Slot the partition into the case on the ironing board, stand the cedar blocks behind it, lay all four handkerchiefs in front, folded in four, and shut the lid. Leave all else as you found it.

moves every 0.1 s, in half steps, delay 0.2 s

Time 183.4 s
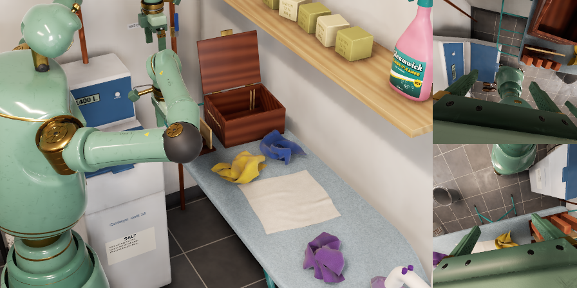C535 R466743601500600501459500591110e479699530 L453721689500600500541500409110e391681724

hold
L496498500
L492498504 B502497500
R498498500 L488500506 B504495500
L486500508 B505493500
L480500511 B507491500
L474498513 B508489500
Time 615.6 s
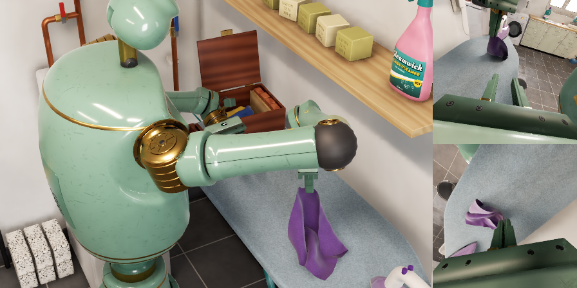C535 R557747549512599505517493598002e551666480 L518752580549541423415500447028e428743655

R474452509502536502500
R476456507502536506500
R478458507502534506500
R480458507500534506500
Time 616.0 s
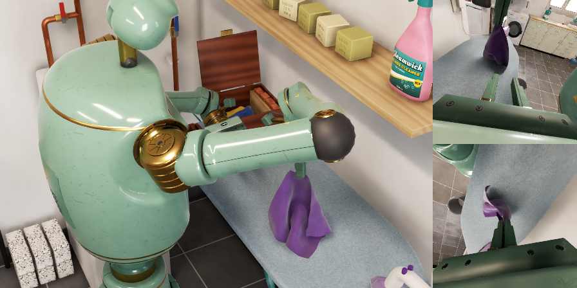C535 R551737551512599505543491590002e550661480 L518752580549541423415500447028e428743655

R480460507500532506500
R480460509502532506500
R482464506502530506500
R484466504500528504500
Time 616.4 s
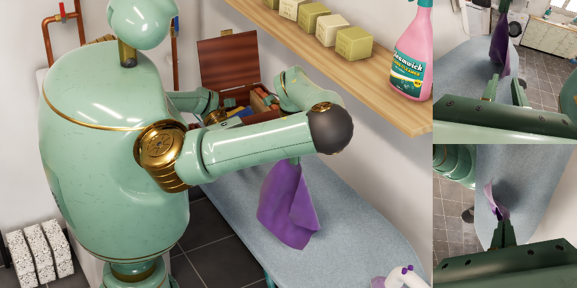C535 R547728552509600503564492576002e549657481 L518752580549541423415500447028e428743655

R486466504502526506500
R488466504504522508500
R490466502504520510500
R492468502504520510500
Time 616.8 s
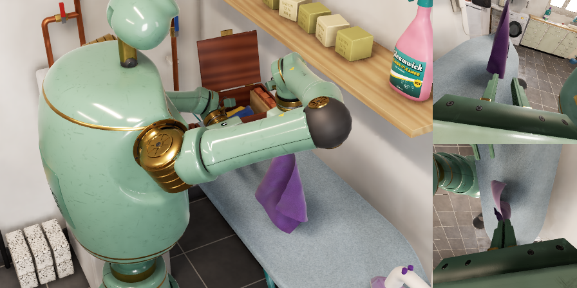C535 R543720553505600503579494561002e548654481 L518752580549541423415500447028e428743655

R492470504504520508500e494488488
R492472504504518508500
R492474502504516508500
R494476502504514508500
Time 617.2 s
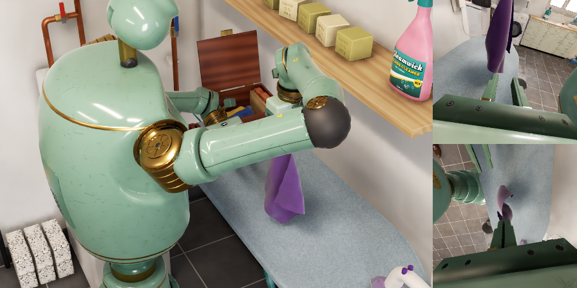C535 R542714554499600507587498549002e547653479 L518752580549541423415500447028e428743655

R496484500
R498494500
R498500500500502500500
R500500500
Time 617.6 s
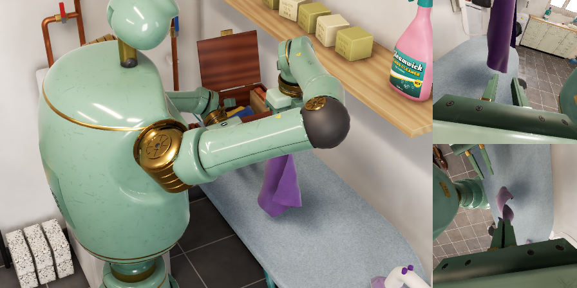C535 R541710554495599509591500542002e546652477 L518752580549541423415500447028e428743655

hold
hold
hold
hold
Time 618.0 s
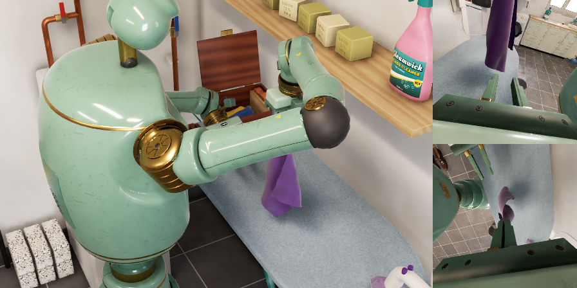C535 R541710554495599509591501541002e546652477 L518752580549541423415500447028e428743655

hold
hold
hold
hold
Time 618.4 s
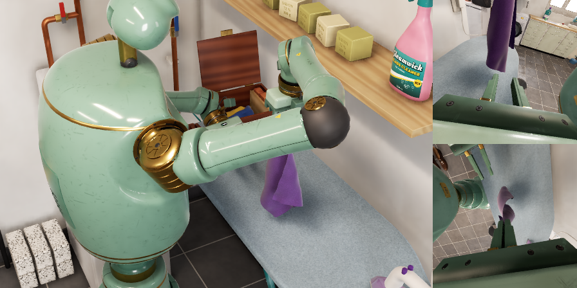C535 R541710554495599509591501541002e546652477 L518752580549541423415500447028e428743655

hold
hold
hold
hold
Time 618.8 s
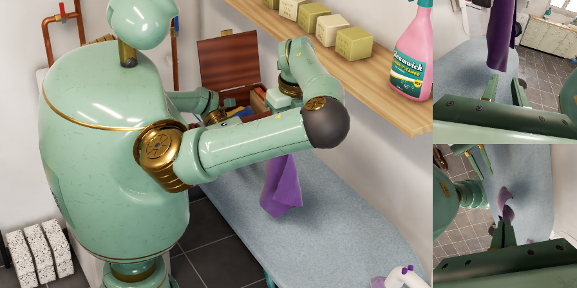C535 R541710554495599509591501541002e546652477 L518752580549541423415500447028e428743655

hold
hold
hold
hold
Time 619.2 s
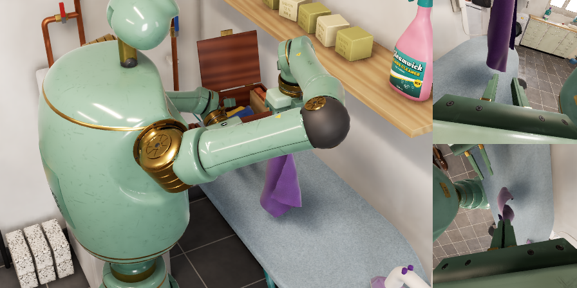C535 R541710554495599509591501541002e546652477 L518752580549541423415500447028e428743655

hold
hold
hold
hold
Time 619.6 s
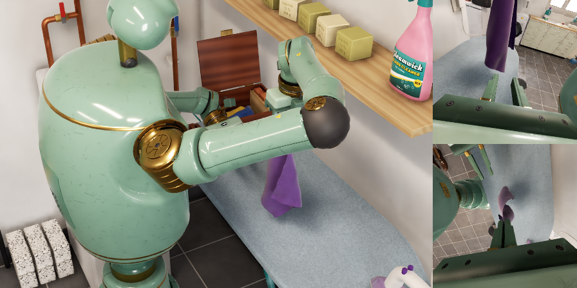C535 R541710554495599509591501541002e546652477 L518752580549541423415500447028e428743655

R500498500500492500500
R500498502500484498500 L500498500498502500500
R500498502500482498500 L502498500
R500498502500482500500 L502498500500502500500
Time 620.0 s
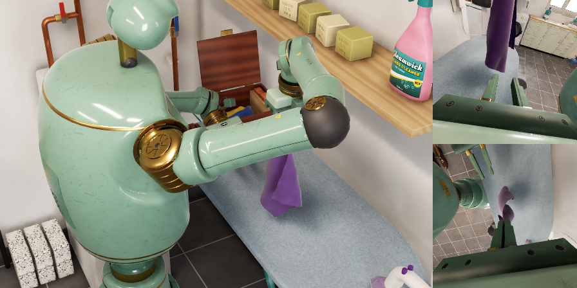C535 R541710554495599509589500545002e546652478 L518752580549541423415500447028e428743655

R502498500500480500500 L502498498500504500500
R502498500500478500500
R502498502498478498500 L502500500500504498500
R500498502498478498500 L502498500
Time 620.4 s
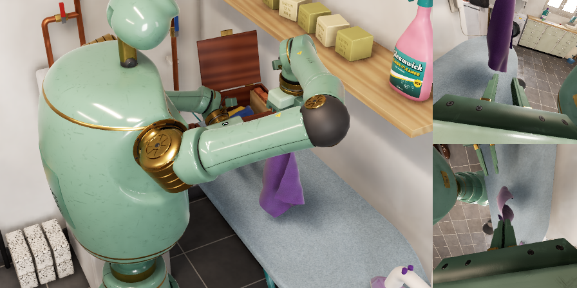C535 R541709555495600508582500557002e546652478 L518752580547540421414499449028e429743656

R500498502500476500500 L502498500500504500500
R502498502500474500500 L502498500498504500500
R502498502500472500500 L504498498498504500500
R502498502498470498500 L504496500
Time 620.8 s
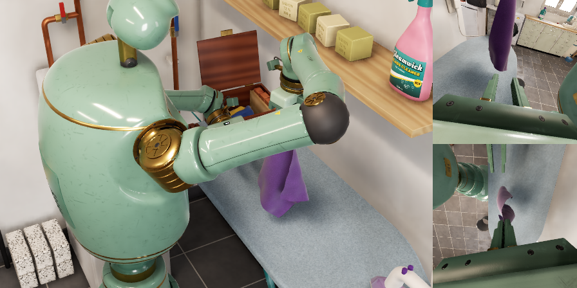C535 R541709555494600506571500571002e546651480 L519751580545540420413500451028e430743656

R502498502498468498500 L502496500500504498500
R502496504500468498500 L502498500500506498503
R502496502500466500500 L502498500498506500500
R502496502500466500500 L504498500498504500500
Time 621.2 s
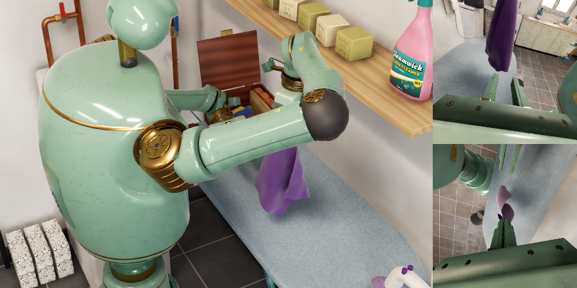C535 R542709556494600504553500585002e546650481 L519751580543539418411500454028e431743656

R502498502500464498500 L504496500500504498500
R502498504500464498500 L504496500500506498500
R502498504500464498500 L504498500498506500500
R502496504500464498500 L504498498498506500500
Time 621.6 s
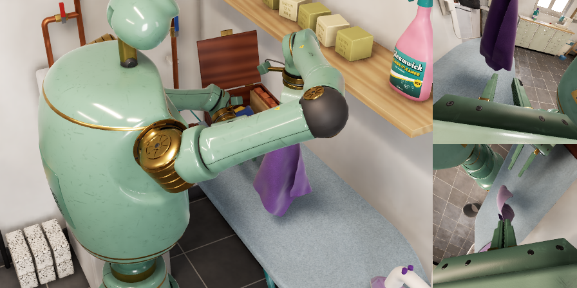C535 R543708556494600502529499596002e546650483 L520750580540538417410500457031e433742656

R502496502500464498500 L504498498
R502498502500464498500 L504498498500504500500
R502498502498464498500 L504498496498506500500
R502498504498464498500 L504498496498506500500
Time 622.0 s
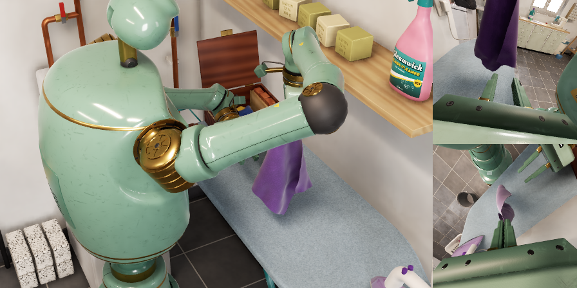C535 R543708557495600501503499600002e546649485 L521750579537537415408500460031e436742656

R502498504500466498500 L504498498500504500500
R502498502502468498500 L504496498500504498500
R500498500502468498500 L502498498498506498500
R500498500500470498500 L502498498
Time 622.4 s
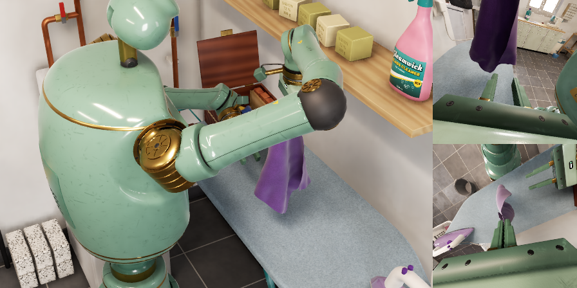C535 R544708558497600499477500597002e546648486 L522750579534536413407500464031e438742656

R502498502500472498500 L504498498500504500500
R502498502500472498500 L504498498500504500500
R500498500502474500500 L504498498500504500500
R500498500502476500500 L502498498
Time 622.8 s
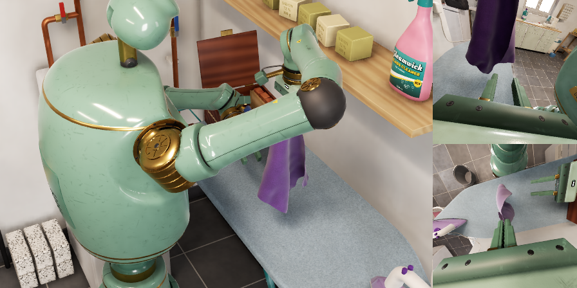C535 R544707558498600499456500590002e545648487 L523749578531535412406500467031e440742655

R500498500500478498500 L502498498498504500500
R500498502500480498500 L502498498
R500498502500480500500 L502498500
R500498500500480500500 L502498500500502500500
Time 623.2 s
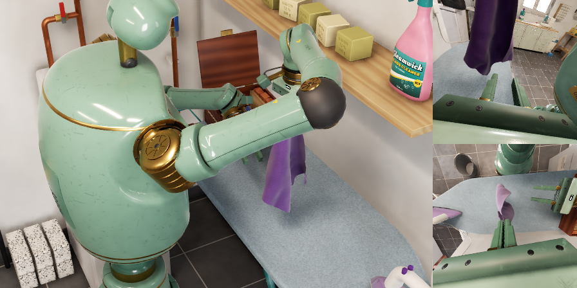C535 R545707558500600500441500581002e545647487 L524749578528535411405500470031e442742655

R500500500500482498500 L502498498500504500500
R500500500502484498500 L502498498
R500498500500488500500
hold
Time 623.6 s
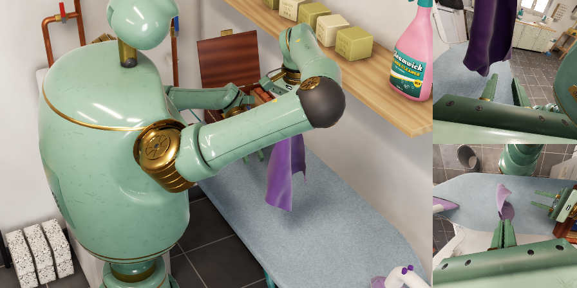C535 R545707559500600500430500572002e545647487 L524749578527534410404500472031e443742655

R498500500500500500500
R498500500
hold
hold
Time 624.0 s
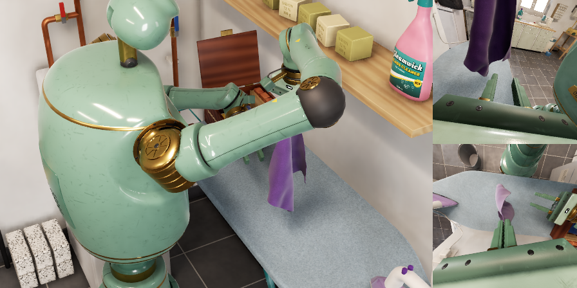C535 R545707559500600500428500569002e545647487 L524749578527534410404500472031e444742655

hold
hold
hold
hold
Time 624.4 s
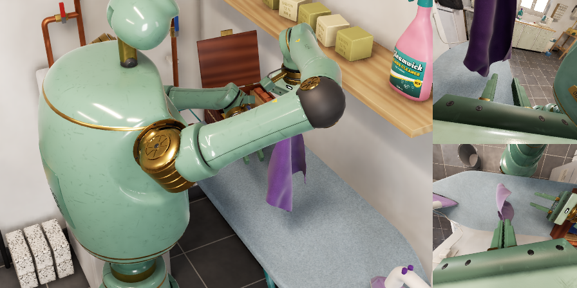C535 R545707559500600500428500569002e545647487 L524749578527534410404500472031e444742655

hold
hold
hold
hold
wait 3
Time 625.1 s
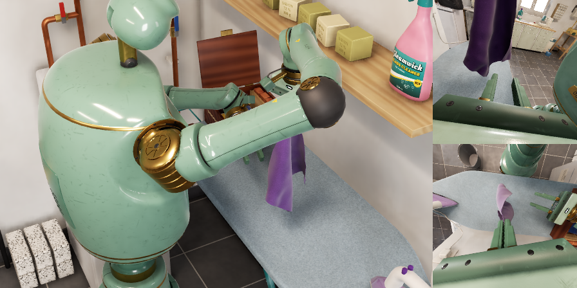C535 R545707559500600500428500569002e545647487 L524749578527534410404500472031e444742655

hold
hold
hold
hold
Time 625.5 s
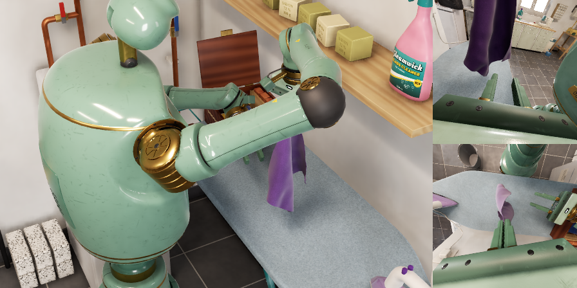C535 R545707559500600500428500569002e545647487 L524749578527534410404500472031e444742655

hold
L504500492498506498500
L510500484498510498500
L513500478498512500500
L515500476498514500500
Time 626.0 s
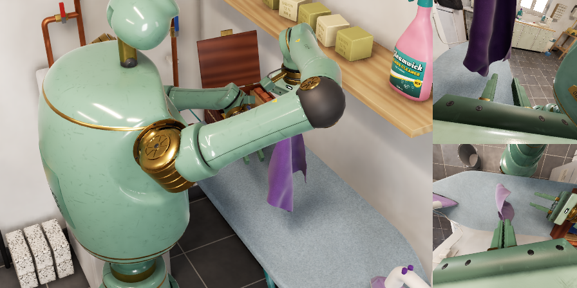C535 R545707559500600500428500569002e545647487 L525749577525534409404500473031e444742654

L515500474500516500500
L517500472498516498497
L519500467498518498500
L521502465498520500500
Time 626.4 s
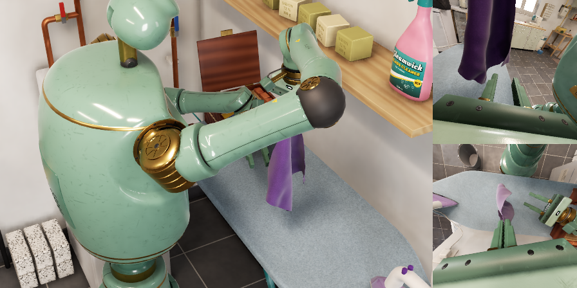C535 R545707559500600500428500569002e545647487 L528749572516533407401500483031e453742650

L515504462498514500500
L507508460
L501510462
L501510464
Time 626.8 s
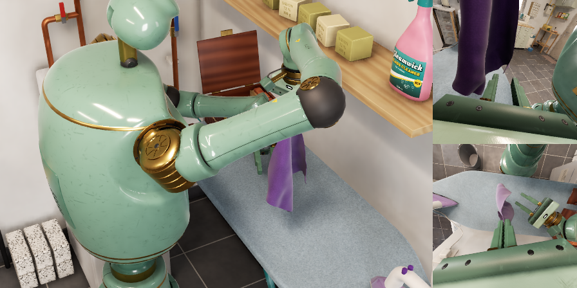C535 R545707559500600500428500569002e545647487 L532750565504530405400500496028e463742644

L501510468
L501510470
L499508474
L499506478
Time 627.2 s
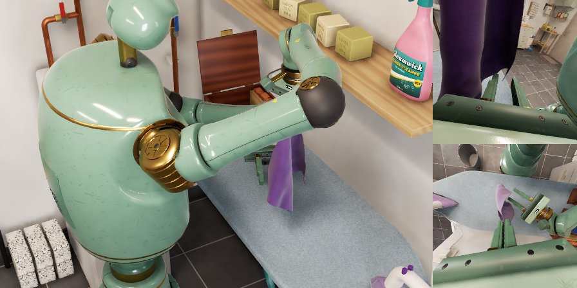C535 R545707559500600500428500569002e545647487 L533752557504530405400500496028e465744639

L500502488
hold
hold
hold
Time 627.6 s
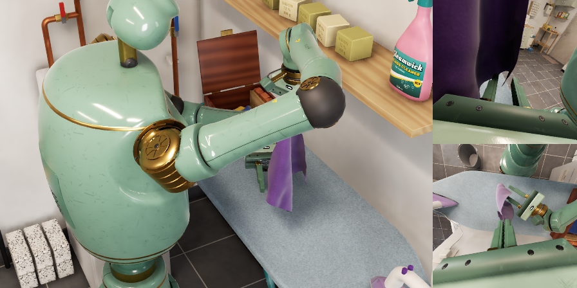C535 R545707559500600500428500569002e545647487 L533754553504531405400500496028e465745636

L500498502492500498497
L500496502484500498494
L500496502480500501500
L500496502480500501500
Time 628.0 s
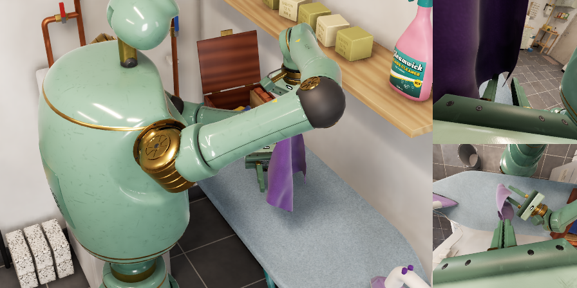C535 R545707559500600500428500569002e545647487 L533753553504529404400501496025e465745636

L500498502486500498500
hold
L500498500500500500500
L500498500500500500478
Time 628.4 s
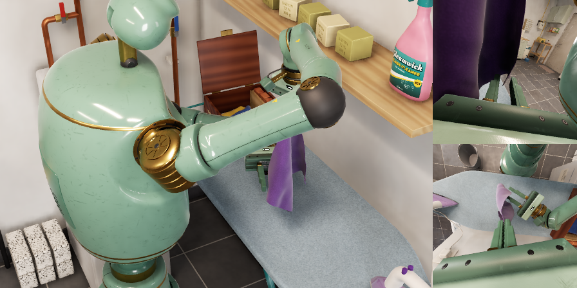C535 R545707559500600500428500569002e545647487 L533753553504516401400500496022e463748633

L498498500500500500500
L498500500
hold
hold
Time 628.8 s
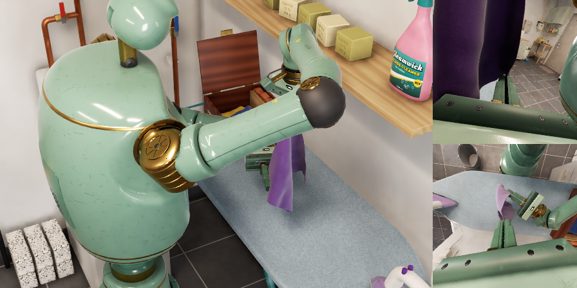C535 R545707559500600500428500569002e545647487 L533753553504515401400501496002e463748633

hold
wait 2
R496500498500506500500 L496496506504498500500
R494502498500514502500 L492494512510496502500
R494502496498518502500 L490494516512494502500
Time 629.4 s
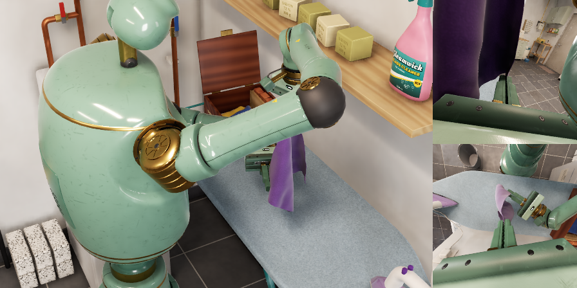C535 R545707559500600500428500570002e545647487 L533753553504516401400500496002e463748633

R494502496498518502500 L490494516512494502500
R494504496498520502500 L490494518512496502500
R494504496498520502500 L488494518514496502500
R494504496498520502500e498496498 L489494520514494502500
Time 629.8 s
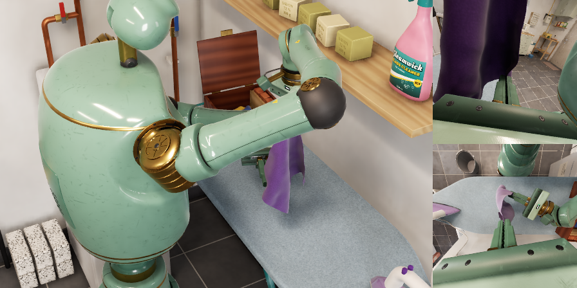C535 R544708558499600499438500578002e545647487 L531752557508525403400500492002e461747638

R492504494500522502500 L489492520514492502500
R492502494500524502500 L489490520516494502500
R492504494498524502500 L489490520516494502500
R492506496498526504500 L489490520518494504500
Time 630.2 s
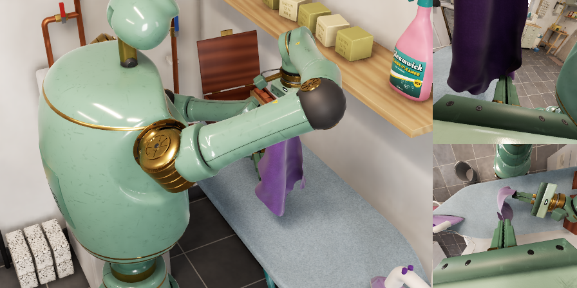C535 R542709557497600499451499587002e545647486 L529750561512535407401500487002e459744644

R492506496498526504500 L489488520518494504500
R492506494500528504500 L488486518520494503500
R490508492500530504500 L487486520520494505500
R490508492500532504500 L487486522522492505500
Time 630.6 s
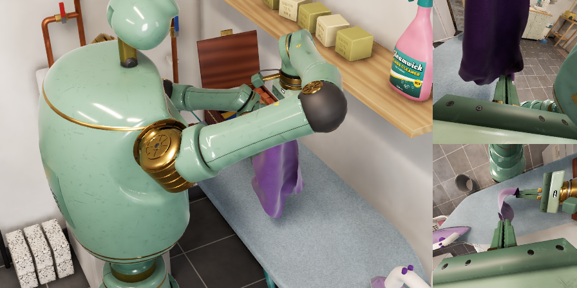C535 R541710556494600498469500595002e546649485 L527748566516547413402500482002e458739651

R490508492498532504500 L487486522522492505500
R490508492498534504500 L485484524522492505500
R490510492500534506500 L485482524524492505500
R490510492500534506500 L485484524524494505500
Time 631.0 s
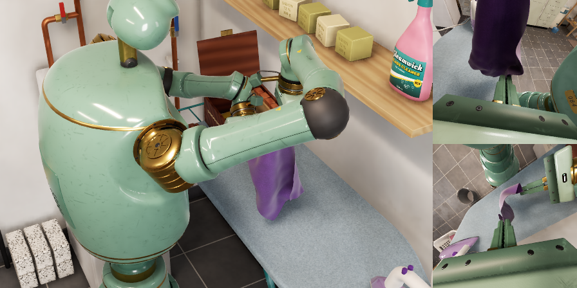C535 R539712555490600500492499600002e547651483 L524745571518561423403499476002e460732657

R492510492500534506500 L487482522524494507500
R490510494500536504500 L487482522524494507500
R490512494502536504500 L487480520524494507500
R490512494502534506500 L486480518524494509500
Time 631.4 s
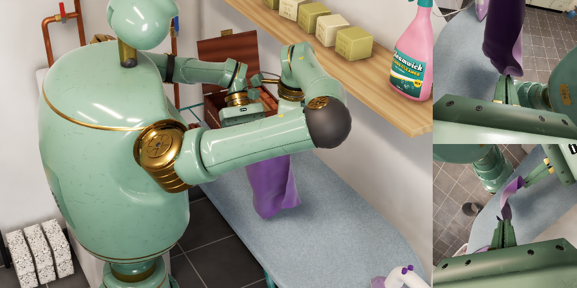C535 R537714553486599503518500598002e547654480 L521741576519574436404500471002e463723662

R490512494502534506500 L486480518524494509500
R492512494502534504500 L488482518524494509500
R492512494502532504500 L488482518524496509500
R492512494504532504500 L486480518522496507500
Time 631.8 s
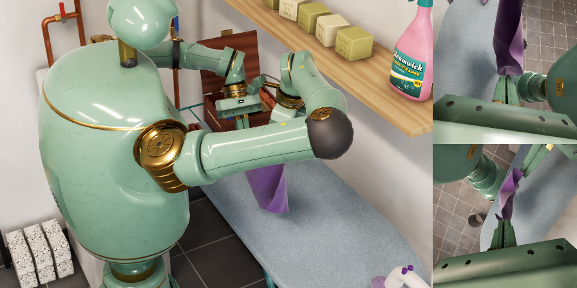C535 R535717552484598508543500590002e548657477 L519737580517585451406500466002e469712664

R492512494502530504500e497508480 L488480518520494507500e522454497
R492510494502528504500e498506484 L488484514520496507500e524456493
R492510496502528504500e498508482 L490486512520498507500e526454489
R494512494504526504500 L492486512518498510500e524456489
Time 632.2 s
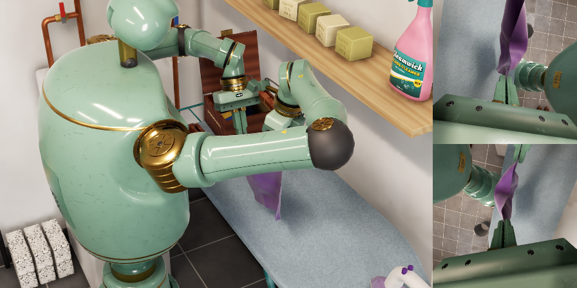C535 R534720551484598513562500578002e548660472 L516733584514593466407500462002e474701665

R496510494504524504500 L494486510518498510500
R496508496504524504500 L492488510516498508500
R494508496504522502500 L492488510516498506500
R494510496504520502500 L492488510514498506500
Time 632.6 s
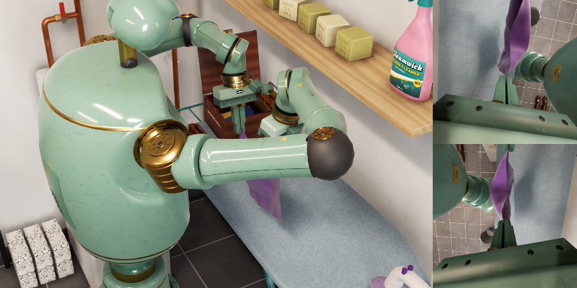C535 R533722550484597519576500565002e547662468 L515730587508597479408500461002e479692663

R496508496504520502500 L494488508514498506500
R496508496504520502500 L496490508514498506500
R496506496504518502500 L496490508514500506500
R496506496504516502500 L494490508512500506500
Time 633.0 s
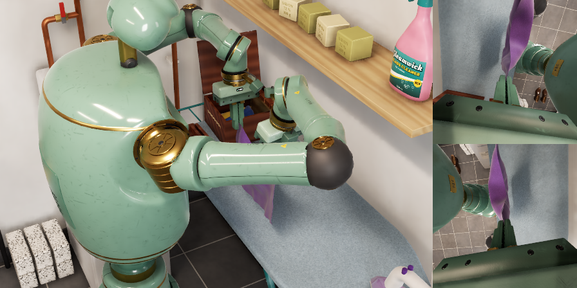C535 R532724549486596524585500552002e547665465 L514728589505599490408500460002e482684661

R496506496502516502500 L494490506510498506500
R498504498502510502500 L496494504
L498498502504500500500
L498500500502500500500
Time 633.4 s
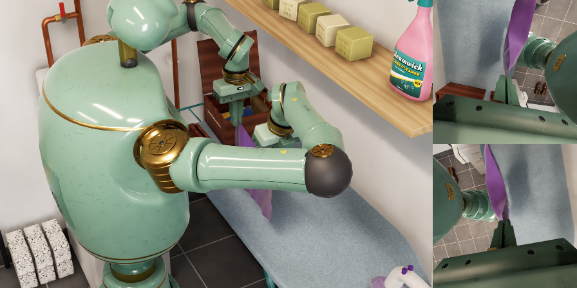C535 R531726549487595528591500542002e546667462 L513726590501600498409500459002e484678658

hold
hold
hold
hold
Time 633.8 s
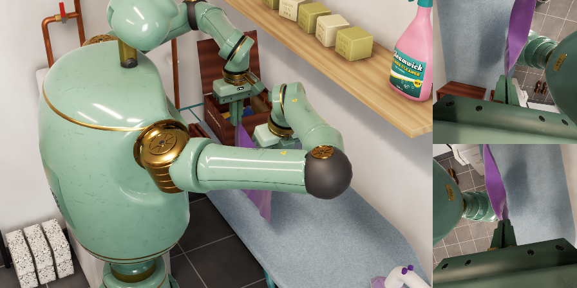C535 R531726549487595529591500541002e546667461 L513726590500600499409500459002e485677658

hold
hold
hold
hold
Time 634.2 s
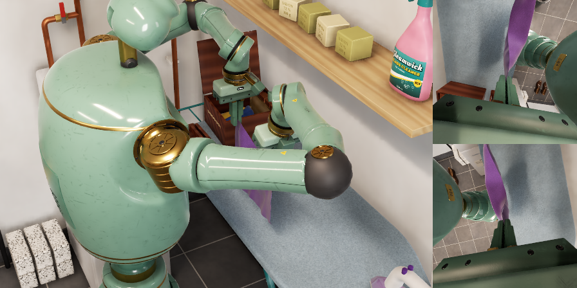C535 R531726549487595529591500542002e546667461 L513726590500600499409500459002e485677658

hold
hold
R488500492498502504500 L488500496498500504500
R478500485496502508500 L476502493496500508500
R471502479494500510500 L468502489496500510500
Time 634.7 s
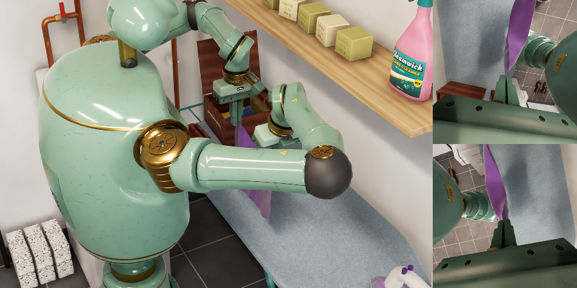C535 R531726549487595529591500542002e546667461 L513726590500600499409500459002e485677658

R469502479494500510500 L464504487496500512500
R467506479494500510500 L462508485496498512500
R463510481494500510500 L462512485496498514500e504518498
R459514481494500512500 L458514483494500514500e504520496
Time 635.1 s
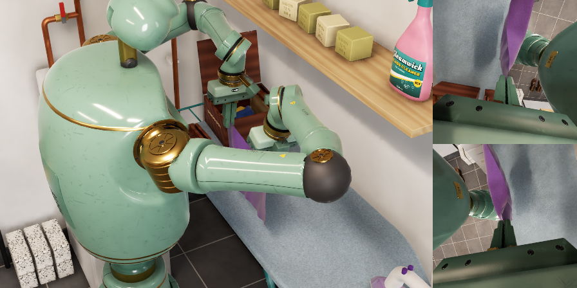C535 R526726545481595525591507541002e545668459 L507727588494600496409493459002e484677658

R457520479494500512500 L457518481494500512500
R459526481494500512500 L459526481494500510500
R464532483494500510500 L466532483494500510500
R474542489496500508500e506516500 L476542489496500508500
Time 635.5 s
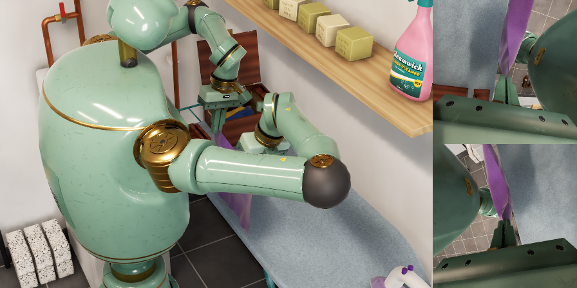C535 R518730541473594522590516540002e545670458 L498730585485599493410483459002e485680658

R482548492 L484548492
R488550494498500504500 L488550494498500504500
R490548496 L490548496
R496544498500500500500 L496544498500500500500
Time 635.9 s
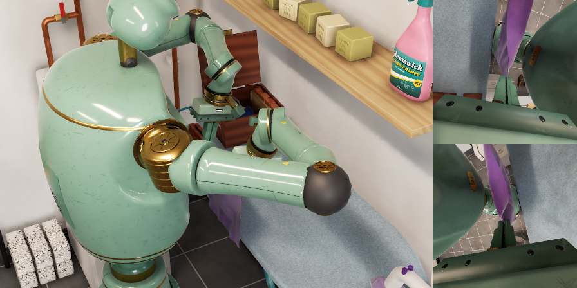C535 R512738538468593519589523540002e546674458 L493739582479597490411477460002e485688657

R502540502502500496500 L502540500500500496500e494538498
R506536502502500494500 L504536502502500494500e494536498
R504534502504500496500 L504532502
R504530502502500496500 L504530502502500496500
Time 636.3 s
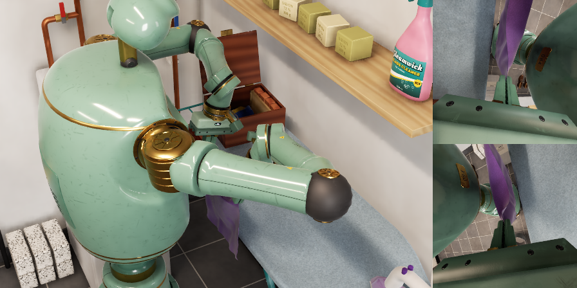C535 R511748538468593519589523540002e547679460 L492749581479597490411476460002e485696657

R502526500502500496500 L504526500502500496500
R502514500 L500516500
hold
hold
